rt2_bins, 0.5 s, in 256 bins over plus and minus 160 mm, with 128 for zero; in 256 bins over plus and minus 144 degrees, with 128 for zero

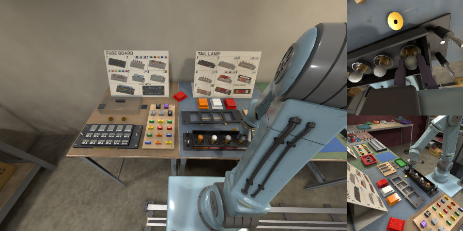R 335 -142 50, -1 0 -100, -12 -99 0, 24. Base. Camera 18 186 575, 66 1 -76, 2 -100 0

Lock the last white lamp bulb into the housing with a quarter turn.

0 136 122 128 128 128 76 205 128 128 128
